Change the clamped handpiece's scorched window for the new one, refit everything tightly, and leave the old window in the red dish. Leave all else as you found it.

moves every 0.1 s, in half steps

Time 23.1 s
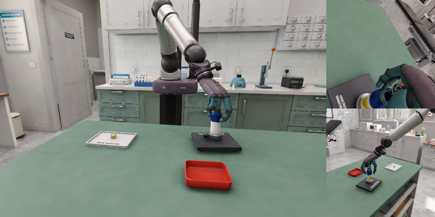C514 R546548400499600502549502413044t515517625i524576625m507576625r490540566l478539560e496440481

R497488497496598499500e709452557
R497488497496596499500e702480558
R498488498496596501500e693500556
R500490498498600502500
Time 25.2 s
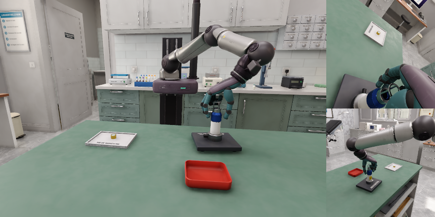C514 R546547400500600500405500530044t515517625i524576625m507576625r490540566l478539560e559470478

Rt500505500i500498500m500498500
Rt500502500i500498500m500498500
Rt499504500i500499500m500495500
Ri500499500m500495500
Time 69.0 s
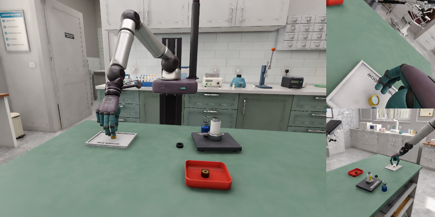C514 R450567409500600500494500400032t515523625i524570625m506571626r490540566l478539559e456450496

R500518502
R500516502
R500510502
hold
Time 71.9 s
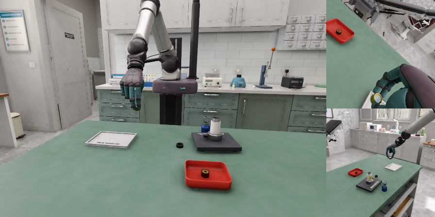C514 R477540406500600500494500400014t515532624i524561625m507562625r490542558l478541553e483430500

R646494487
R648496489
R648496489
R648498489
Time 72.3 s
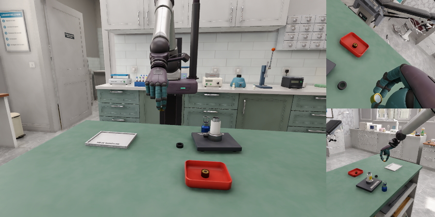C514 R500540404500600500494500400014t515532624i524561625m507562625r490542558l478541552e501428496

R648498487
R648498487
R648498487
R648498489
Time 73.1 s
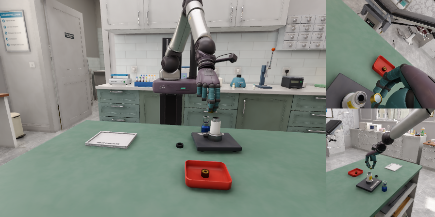C514 R542540399500600500494500400014t515532624i524561625m507562625r490542558l478541552e535433496

R531526500
R512520501
R503512503
hold
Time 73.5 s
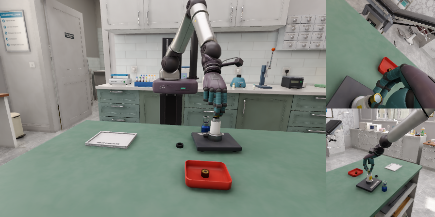C514 R546544399500600500494500400014t515532624i524561625m507562625r490542558l478541552e539435494

hold
hold
R497498505
R496500507
R494500507
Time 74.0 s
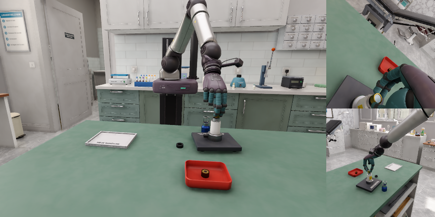C514 R546544400500600500494500400014t515532624i524561625m507562625r490542558l478541552e539435494

R497502505
R497504503
R497508503
R497508503
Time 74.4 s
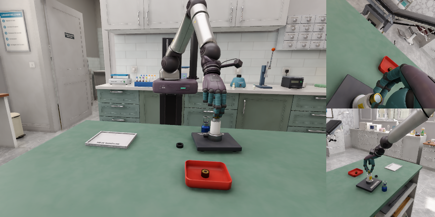C514 R546545400500600500494500400014t515532624i524561625m507562625r490542558l478541552e539435494

R497508503
hold
hold
R500500502
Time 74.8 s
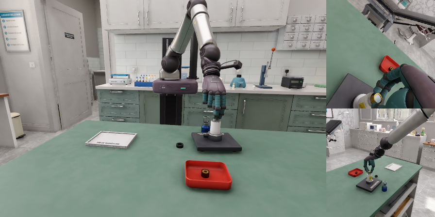C514 R546546400500600500494500400014t515532624i524561625m507562625r490542558l478541552e539436494

hold
hold
Rt500504499i499498499m500498499
R498500502t500501500i500501500m500500501
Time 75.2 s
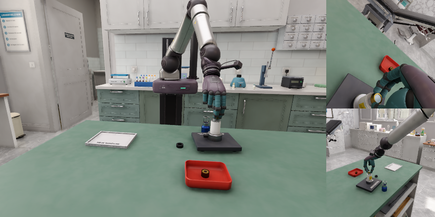C514 R546546400500600500494500400015t515532624i524561625m507562625r490542558l478541552e539436494

Rt500498500i500502500m500502500
Rt500496500i500504500m500505500
Rt500491500i500508500m500509500r500500502l500500502
Rt500493500l501498503
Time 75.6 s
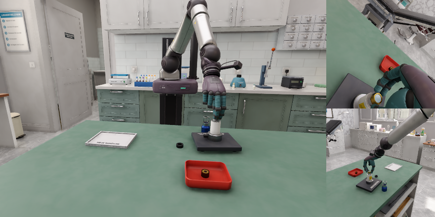C514 R546546400500600500494500400025t515527624i524566625m507567626r490542558l478541553e539436494

Rm500504500r501497504l500499502
Rr500498504l501498503
Rr500501503l501498503
Rr500501503l501499503
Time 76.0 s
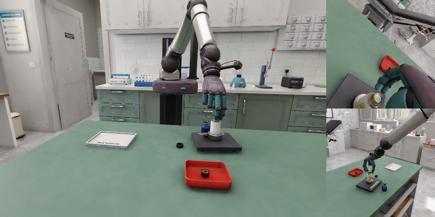C514 R546546400500600500494500400033t515523624i524570625m507571626r490541563l479539557e539436494

R500496502r500500502
R500492502r500499502l500500501
R500484502l500500501
R498476502
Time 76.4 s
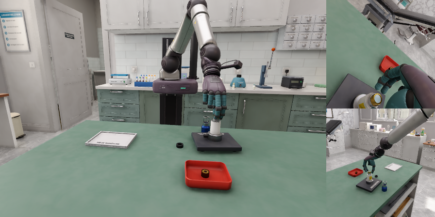C514 R546546400500600500494500400033t515523624i524570625m507571626r490540565l479538559e539435494

R491468502
R482462500
R458464495
R428476491
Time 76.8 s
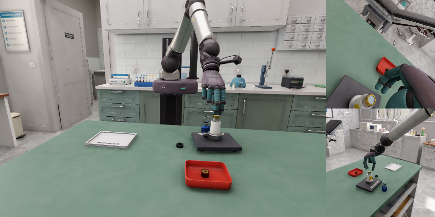C514 R544541400500600500495500400033t515523624i524570625m507571626r490540566l479538559e536433496

R399490484
R379504482
R373524481
R381548482
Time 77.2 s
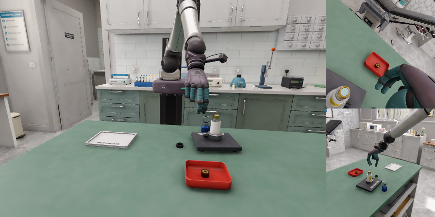C514 R530540397500600500494500400033t515523624i524570625m507571626r490540566l479539559e524432492

R401578487
R426602490
R454612496
R476608499
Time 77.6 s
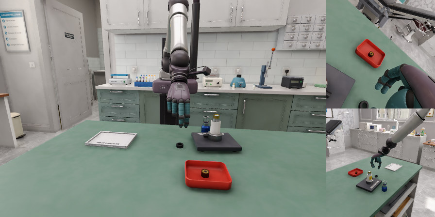C514 R515554395500600500495500400033t515523624i524570625m507571626r490540566l479539559e515438483

R487590501
R495566503
R497542503
hold
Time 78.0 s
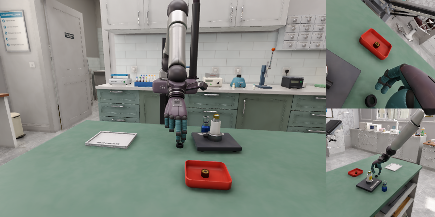C514 R514566395500600500494500400033t515523624i524570625m507571626r490540566l479539559e514444476

hold
hold
hold
R500502500t500498500i500502500m500502500
R500508498
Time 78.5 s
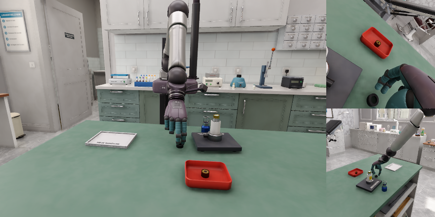C514 R514568395500600500494500400034t515522624i524571625m507572626r490540566l479539559e515445475

R500516498
R498520500
R498520502
R498514502
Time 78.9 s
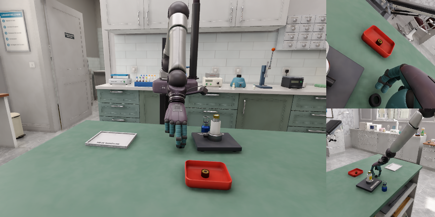C514 R514571394500600500494500400037t515521624i524572625m507573626r490540566l479539559e515447474

hold
R500504502
hold
hold
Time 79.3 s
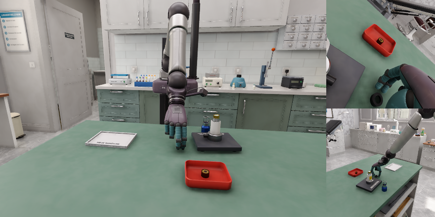C514 R514572394500600500494500400037t515521624i524572625m507573626r490540566l479539559e515448473

hold
hold
Rt500511500i500489500m500488500
Rt500504499i499498500m500497499l500501500
Rt500504500i500497500m500496499
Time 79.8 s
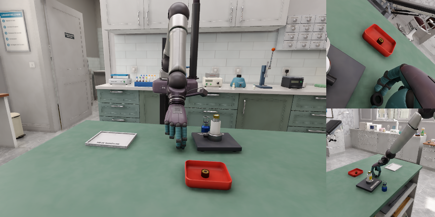C514 R514572394500600500494500400024t515527624i524566626m507566626r490540566l479539559e515448473

Rt500503500i500495500m500495500
Rt500503500i500495500m500496500
Rt500504500i500495500m500496500
Rt500503499i500499499m500499499
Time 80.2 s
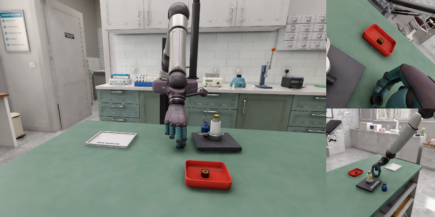C514 R514572394500600500494500400021t515528624i524563626m507564626r490540566l478539559e515448473

Rt501507498i499497499m499497499r500500498l501500498
R498496502r500500497
R498490502t500507498i499497499m500496498r500500497l501500497
R498478502t500504499m500497499r500500497
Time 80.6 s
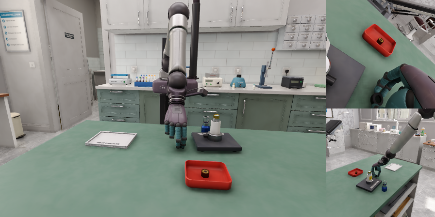C514 R514572394500600500494500400019t515529624i524563625m506564625r490540563l479539557e515448473

R499464504r500500497l500500498
R499444504r500501498l500501498
R500418502i500498500
R503394503
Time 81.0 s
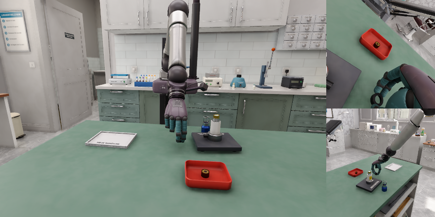C514 R514565394500600500494500400019t515529624i524563625m506564625r490541560l479540554e515443477

R513376505
R535372510
R563382514
R592406518
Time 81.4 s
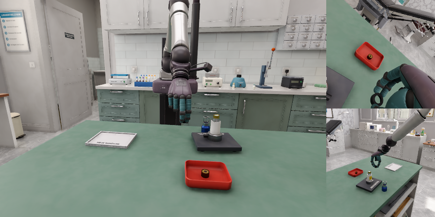C514 R518546395500600500494500400019t515529624i524563626m506564625r490541560l479540554e517434488

R616436521
R626462523
R626482525
R604500520
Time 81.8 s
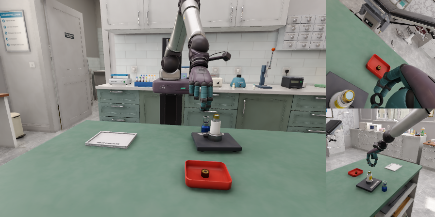C514 R536538398500600500494500400019t515529624i524563626m506564625r490541560l479540554e530431495

R574516516
R541524509
R519524506
R507516504
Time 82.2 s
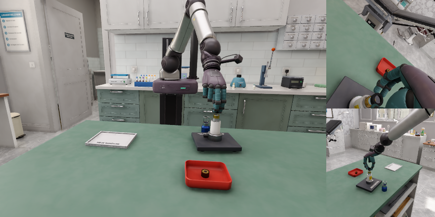C514 R546541400500600500494500400019t515529624i524563626m506564625r490541560l479540554e538434496

R501508504t499504499
hold
hold
hold
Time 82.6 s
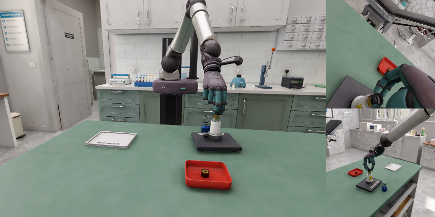C514 R546542400500600500494500400019t514529624i524563626m506564625r490541560l479540554e538434496

R500500502
R500500500
R500502500
R500504502t501505499r500501499
R498508502
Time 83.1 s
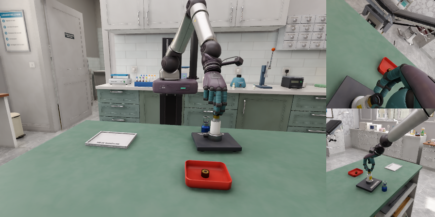C514 R546543400500600500494500400019t514529624i524563626m506564625r490541560l479540554e539434495

R498510502m500497499l500500499
R498512502
R500514502
hold
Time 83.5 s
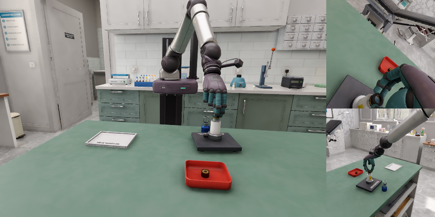C514 R546545399500600500494500400019t515529624i524563626m506564625r490542559l479540553e539435494

hold
hold
hold
hold
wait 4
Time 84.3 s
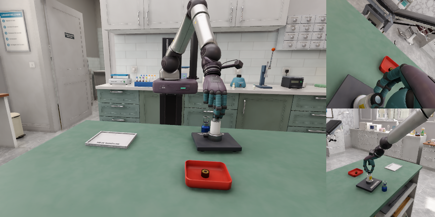C514 R546546400500600500494500400019t515529624i524563626m506564625r490542559l479540553e540436494

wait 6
Rt500503499m500498499
Rt500501500i500499500m500499500
Rt500498500i500502500m500502500
Rt500496500i500504500m500504500
Rt500492500i500511500m500509500r500500501l500500501
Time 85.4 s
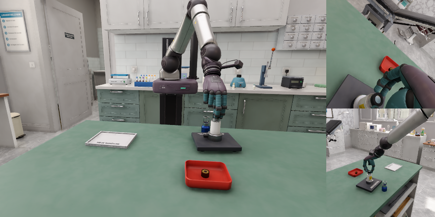C514 R546546400500600500494500400026t514525624i524566626m506567625r490542559l479540553e540436494

Ri500509500m500508500r500500502l500500503
Rt501496500r499500503
Rl500500503
Rr500500502
R498494502r500500502l500500502
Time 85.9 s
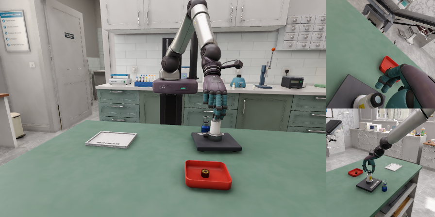C514 R546546400500600500494500400038t515520624i524573626m506574625r490542563l478540557e540436494

R498488502
R498478502r500499501
R497470505500496500500r500499501l501499501
R497464512500486500500
